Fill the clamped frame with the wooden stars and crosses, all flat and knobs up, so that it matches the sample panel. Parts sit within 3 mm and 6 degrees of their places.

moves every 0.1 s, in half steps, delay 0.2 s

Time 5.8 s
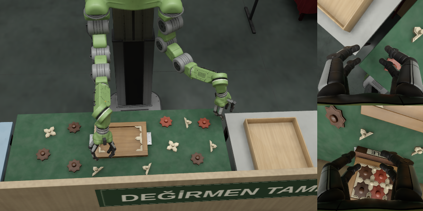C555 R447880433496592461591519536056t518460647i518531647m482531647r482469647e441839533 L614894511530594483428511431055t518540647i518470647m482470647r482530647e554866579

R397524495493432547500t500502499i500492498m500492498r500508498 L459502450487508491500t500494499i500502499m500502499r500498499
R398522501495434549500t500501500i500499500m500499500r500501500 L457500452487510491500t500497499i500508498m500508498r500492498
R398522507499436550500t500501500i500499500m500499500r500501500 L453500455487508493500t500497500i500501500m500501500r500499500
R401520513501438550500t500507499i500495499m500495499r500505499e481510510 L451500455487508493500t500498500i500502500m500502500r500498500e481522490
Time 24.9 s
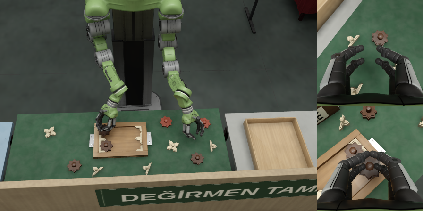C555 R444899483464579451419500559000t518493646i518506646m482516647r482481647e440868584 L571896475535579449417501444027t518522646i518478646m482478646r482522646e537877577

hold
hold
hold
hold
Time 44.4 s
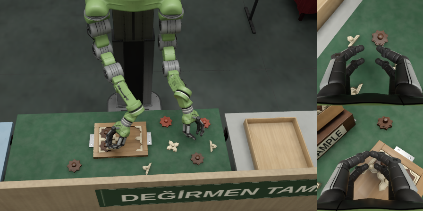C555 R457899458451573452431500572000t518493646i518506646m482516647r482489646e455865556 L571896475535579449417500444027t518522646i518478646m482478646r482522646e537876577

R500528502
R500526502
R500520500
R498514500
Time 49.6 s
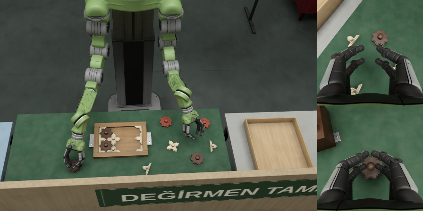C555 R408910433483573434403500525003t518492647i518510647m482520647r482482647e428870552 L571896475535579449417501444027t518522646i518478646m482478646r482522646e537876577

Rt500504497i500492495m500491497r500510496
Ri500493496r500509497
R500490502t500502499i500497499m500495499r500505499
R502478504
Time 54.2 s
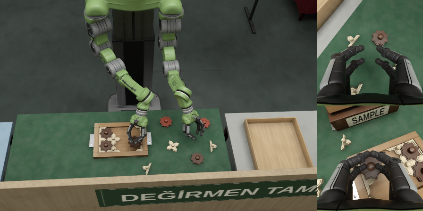C555 R488900466480573435405500530000t518494646i518507646m482520647r482484646e456870568 L571896475535579449417500444027t518522646i518478646m482478646r482522646e537877577

R500522500
R500516502
R498512502
R498510502
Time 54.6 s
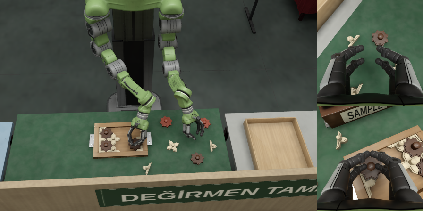C555 R488906466476574436406499534000t518494646i518507646m482520647r482484646e458871567 L571896475535579449417500444027t518522646i518478646m482478646r482522646e537877577

R498508502
hold
hold
R498500502
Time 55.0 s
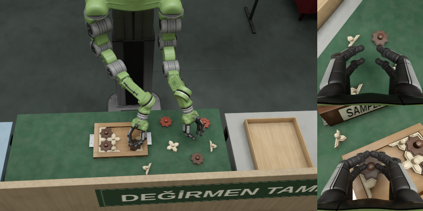C555 R488908466477574436406499534000t518494646i518507646m482520647r482484646e458872567 L571896475535579449417500444027t518522646i518478646m482478646r482522646e537877577

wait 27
Rt500498500i500501499m500497499r500503499
Rt500491501i500509501m500499500r500498500
Rt500486501i500513501m500501500r500495500
Ri500512501m500502500r500495500
Rr500495501
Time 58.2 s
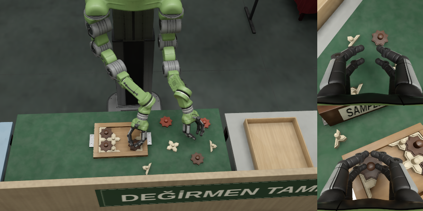C555 R488908466477574436406499534007t518488647i518511646m482520647r482483646e458872567 L571896475535579449417500444027t518522646i518478646m482478646r482522646e537877577

Rr500496501
R498500502
R498498502r500496501
R498486500
R500472498498498500500
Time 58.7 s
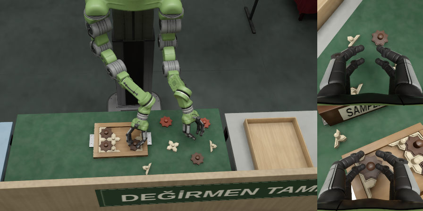C555 R488908466477574436406499534026t518479647i518521647m482521646r482480646e457872568 L571896475535579449417500444027t518522646i518478646m482478646r482522646e537877577

R506460483498490500500r500499500
R517460466498480500500r500502500
R526468445498472498500
R531484434498466498500
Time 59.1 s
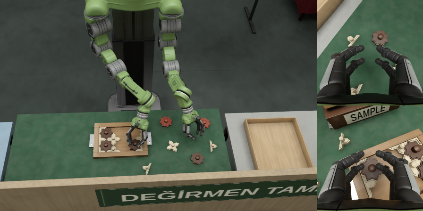C555 R489902463479573435404499529026t518479647i518521647m482521646r482477647e458871567 L571896475535579449417500444027t518522646i518478646m482478646r482522646e537877577

R532496426498462500500
R536504424498460500500
R538512420498462498500
R538518422498464496500
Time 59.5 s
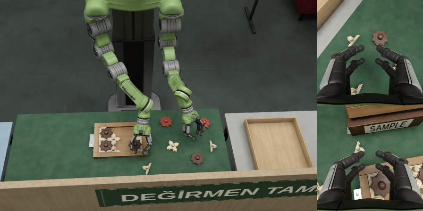C555 R497900449495573431400499506026t518479647i518521647m482522647r482479647e460867559 L571896475535579449417500444027t518522646i518478646m482478646r482522646e537877577

R533520434498472496500
R523520451498482498500
R511514475
hold
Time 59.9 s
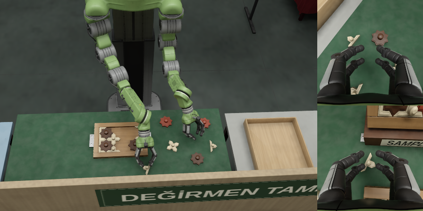C555 R505904434510572432401499484026t518479647i518521647m482522647r482479647e462861547 L571896475535579449417501444027t518522646i518478646m482478646r482522646e537877577

hold
hold
hold
hold
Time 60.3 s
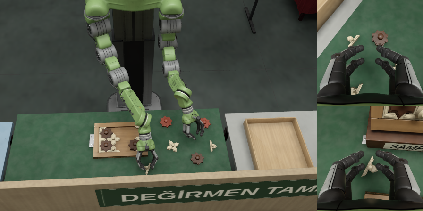C555 R506905432512572432402500482026t518479647i518521647m482522647r482479647e463860544 L571896475535579449417500444027t518522646i518478646m482478646r482522646e537877577

R498512502t500506500i500495500m500495500r500506500
R498522502
R498524502t500506500i500495500m500495500r500506500
R498514502t500506500i500494500m500495500r500506500
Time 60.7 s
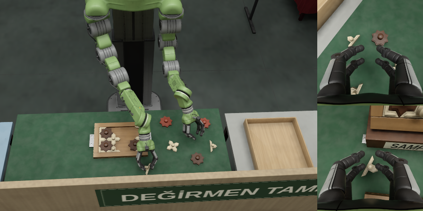C555 R506907432512572432402500482021t518482647i518519647m482520647r482481647e463860544 L571896475535579449417500444027t518522646i518478646m482478646r482522646e537877577

Rt500506500i500495500m500495500r500506500
R498500502t500506500i500494500m500495500r500506500
Rt500506500i500494500m500500499r500501499
Rt500505500i500494500
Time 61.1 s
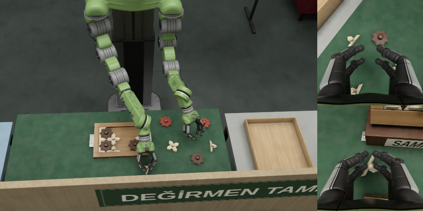C555 R506910432512572432402500482007t518490647i518513647m482515647r482486648e463861544 L571896475535579449417500444027t518522646i518478646m482478646r482522646e537877577

Ri500494500
Rt500503498i500496498m500493499r500508498
Rt500507495i500490494m500487496r500514495
Rt500503498i500496497m500493498r500508498
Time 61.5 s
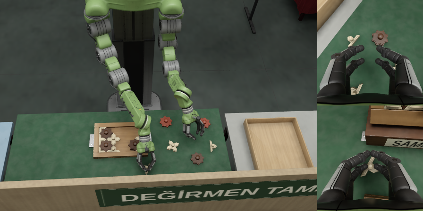C555 R506910432512572432402500482000t518494648i518508648m482516646r482486647e463861544 L571896475535579449417500444027t518522646i518478646m482478646r482522646e537877577

Rm500493498
R498496502
R498490502
R496480502
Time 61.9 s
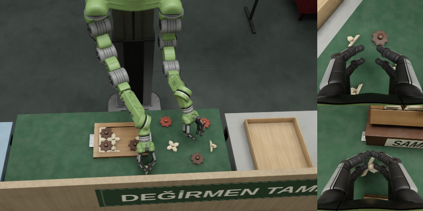C555 R506910432512572432402500482000t518495646i518507646m482515647r482488647e463861544 L571896475535579449417500444027t518522646i518478646m482478646r482522646e537877577

R493462507498508498500
R489452513500516498500i500497498
R484454520500524500500
R478464524500532500500
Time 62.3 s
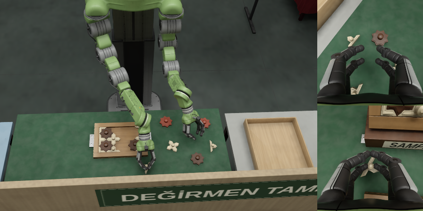C555 R505905432510571431401500486000t518495646i518507646m482515647r482488647e463861544 L571896475535579449417500444027t518522646i518478646m482478646r482522646e537877577

R477476527500538500500
R474480525500538500500
R475488527500538502500
R475490529500538502500
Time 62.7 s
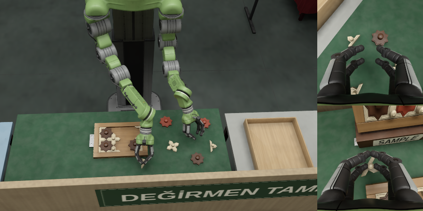C555 R501898437495571430400501508000t518495646i518508646m482515647r482488647e464860547 L571896475535579449417500444027t518522646i518478646m482478646r482522646e537877577

R473492529500538502500
R473494529500538500500
R473496529500538500500
R473496529500538500500
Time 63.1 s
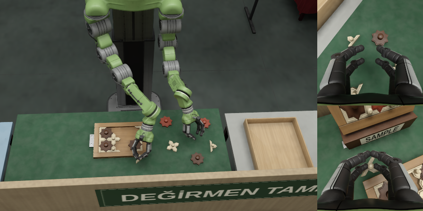C555 R495897442477571434406500534000t518495646i518508646m482515647r482488647e467859548 L571896475535579449417500444027t518522646i518478646m482478646r482522646e537877577

R473498529500538502500
R471502531502538502500
R469502533502538500500
R469504533500538500500
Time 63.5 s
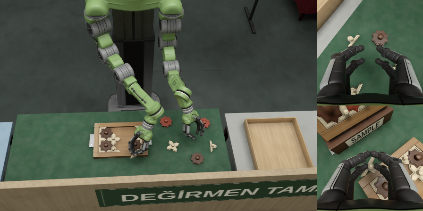C555 R489896448460571442418501557000t518495646i518508646m482515647r482488647e469857548 L571896475535579449417500444027t518522646i518478646m482478646r482522646e537877577

R468506536500538500500
R466508536500536502500e505482489 Le500502498
R466510536502528502500
R471510531502520500500
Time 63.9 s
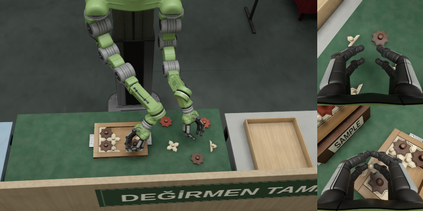C555 R482898455447572455436501577000t518495646i518508646m482515647r482488647e471855547 L571896475535579449417500444027t518522646i518478646m482478646r482522646e537877577

R480508520500512500500
hold
hold
hold
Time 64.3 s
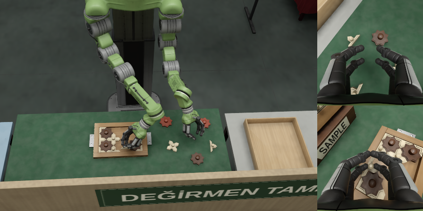C555 R477900459441571462446500584000t518495646i518508646m482515647r482488647e470854547 L571896475535579449417500444027t518522646i518478646m482478646r482522646e537877577

R500514502500500502500
R500526502500498504500
R498528502
R498522502i500496499
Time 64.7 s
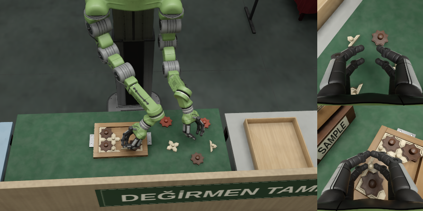C555 R477902459440571462446499584000t518495646i518508646m482515647r482488647e470855547 L571896475535579449417500444027t518522646i518478646m482478646r482522646e537877577

R498518502500500500500
R500514500
R500510500
R498506502
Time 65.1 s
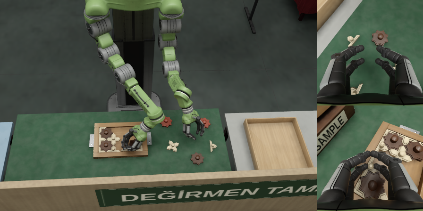C555 R477906459440570462446499584000t518495646i518508646m482515647r482488647e471856547 L571896475535579449417500444027t518522646i518478646m482478646r482522646e537877577

hold
hold
hold
hold
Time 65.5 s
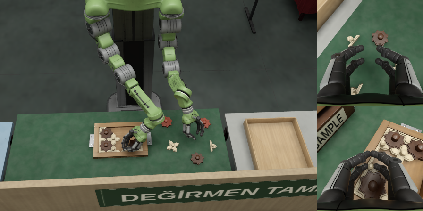C555 R477908459440570462446499584000t518495646i518508646m482515647r482488647e471857546 L571896475535579449417500444027t518522646i518478646m482478646r482522646e537877577

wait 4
Rt500500499i500498499m500494498r500506498 L502500484498506500500t500503500i500497500m500497500r500503500
Rt500493500i500504500m500499499r500500499 L506504463496512498500
Rt500486500i500511500m500505499r500493499 L510510439494520499500t500503500
Rt500485500i500514500m500506499r500491499 L512516422494524497500
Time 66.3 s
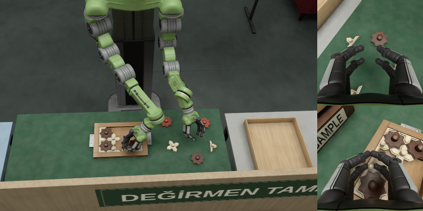C555 R477908459440570462445499584000t518494646i518508646m482515647r482488647e471857547 L571896472533578448416500446030t518523646i518477646m482477646r482523646e537877576

Rt500490500m500506500r500491499 L513520416494524497500
Rr500495500 L512524422494522497500
L510524439494516499500
R498494502 L506522459
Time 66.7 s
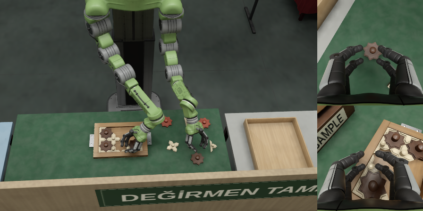C555 R477908459440570462445499584026t518479646i518521646m482521646r482479646e471857547 L574900456526576441408500460034t518525647i518475646m482475646r482525646e541875567

R498482502 L502514482496504500500
R492468505 L500504496
R473456509502494498500
R447450512502488498500
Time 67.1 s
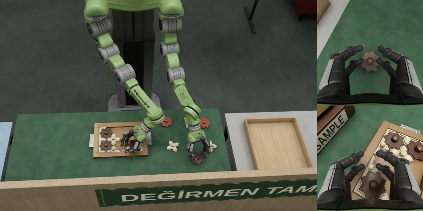C555 R478906459440570462445499584028t518478646i518522646m482522646r482478646e471856547 L576904448523575438406500465034t518525647i518475646m482475646r482525646e543873561

R415456517502482496500
R394466523504478496500
R382474525506476495500
R382480525504476496500
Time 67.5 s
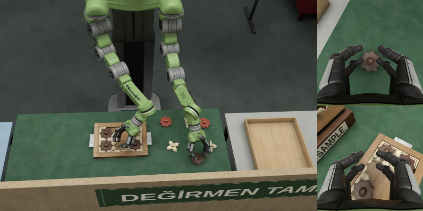C555 R465897461446572457437500578028t518478646i518522646m482522646r482478646e462859553 L576904448523574437406499465034t518525647i518475646m482475646r482525646e543874562

R382486525504478496500
R384490524504478498500
R384492524506478497500
R384494524506478497500
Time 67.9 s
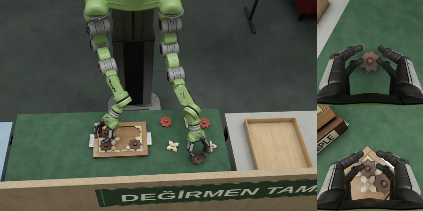C555 R441893465457576450424500566028t518478646i518522646m482522646r482478646e446866566 L576904448523574437406499465034t518525647i518475646m482475646r482525646e543874561

R384496524504480498500
R390498524504484498500
R408500520502490498500
R431500513500494500500
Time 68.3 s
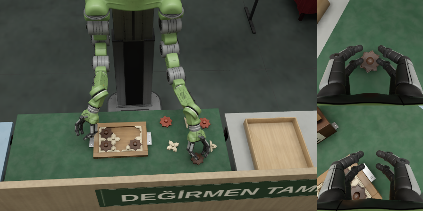C555 R418892469467578447415500553028t518478646i518522646m482522646r482478646e436869574 L576904448523574437406499465034t518525647i518475646m482475646r482525646e543874561

R463502508
R486500505
R498498504500500500500
hold
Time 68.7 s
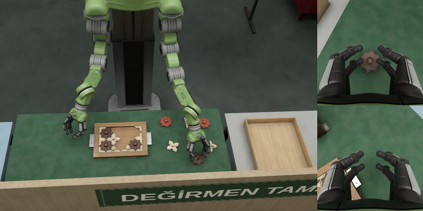C555 R406893471470579446413500549028t518478646i518522646m482522646r482478646e431870577 L576904448523574437406500465034t518525647i518475646m482475646r482525646e543874561

hold
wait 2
R502500500
hold
hold
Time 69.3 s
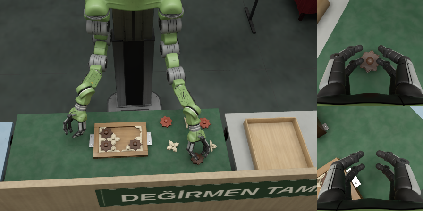C555 R406893471470579446413500549028t518478646i518522646m482522646r482478646e431870577 L576904448523574437406500465034t518525647i518475646m482475646r482525646e543874561

hold
L500514500t500495500i500504500m500504500r500496500
L500528500
L498528502t500495500i500504500m500504500r500496500
R500498502 L500516502t500495500i500504500m500504500r500496500
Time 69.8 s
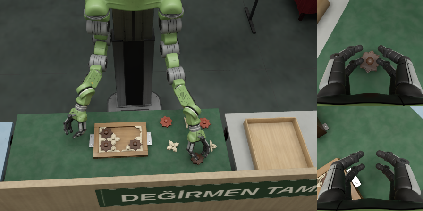C555 R406893471470579446413500549028t518478646i518522646m482522646r482478646e431870577 L576905448523574437406500465032t518524647i518476646m482476646r482524646e543874561

L500508502t500495500i500504500m500504500r500496500
Lt500495500i500504500m500504500r500496500
Lt500495500i500504500m500504500r500499500
Lt500495500i500504500m500499500r500501500
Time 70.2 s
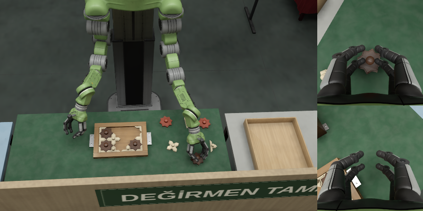C555 R406893471470579446413500549028t518478646i518522646m482522646r482478646e431870577 L576910448523574437406500465020t518517646i518481646m482481646r482519646e543875562

Lt500495500i500504500
Lt500495500i500504500
Lt500495500i500504500
Lt500495500i500504500
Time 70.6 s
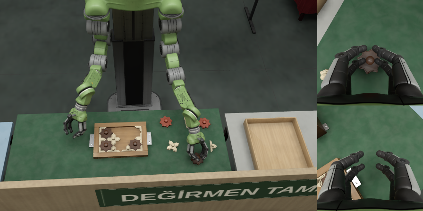C555 R406893471470579446413500549028t518478646i518522646m482522646r482478646e431870577 L576910448523574437406500465009t518511646i518486646m482481646r482520647e543875562

Li500504500
Li500504500
Li500504500
L500496502i500505500
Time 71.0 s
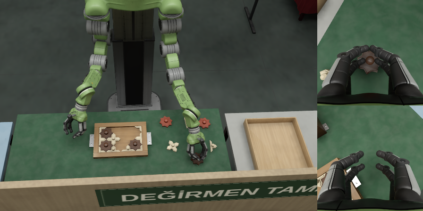C555 R406893471470579446413500549028t518478646i518522646m482522646r482478646e431870577 L576910448523574437406500465000t518505647i518490646m482481646r482520646e543875562

L500490502t500497499i500503499m500503500r500497500
L496478502t500495498i500505498m500505499r500494499
L483460510i500505497
L464446518m500504498
L435448531500502500500m500503499r500498499
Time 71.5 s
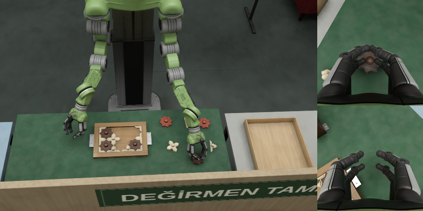C555 R406893471470579446413500549028t518478646i518522646m482522646r482478646e431870577 L576908448523574437406500465000t518505647i518492647m482483646r482518646e543875562

L410456542500504500500t500499500i500502500m500499501r500500501
L397470549i500504500m500501502r500498501
L393478550502504500500r500497501
L391488550t500499499m500504500r500496500
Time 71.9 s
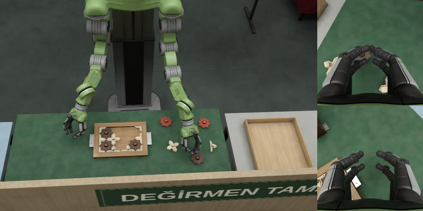C555 R406893471470579446413500549028t518478646i518522646m482522646r482478646e431870577 L563898454522574436406500467000t518504647i518492647m482486645r482514646e538875566

L391492550502504500500t500499499m500505500r500495500
L391498552m500505500r500495500
L391500552500502500500m500505500r500495500
L391502552500502500500m500505500r500495500
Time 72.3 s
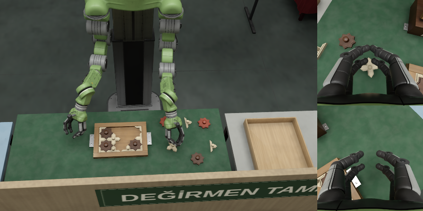C555 R406893471470579446413500549028t518478646i518522646m482522646r482478646e431870577 L541895463521574436405500469000t518506647i518493648m482489646r482510646e530878574

L393504550500504500500t500497499i500504498m500502499r500498499
L393506550t500494498i500508497m500505498r500495498
L393510552502504502500
L395510549i500508497
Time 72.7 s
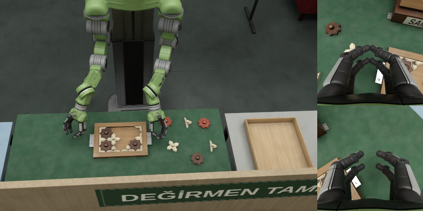C555 R406893471470579446413500549028t518478646i518522646m482522646r482478646e431870577 L519895473520574436404501470000t518506647i518493647m482492647r482506647e524880581

L399514549r500496498
L416514541t500496498
L437512531500502500500i500507497
L468508517
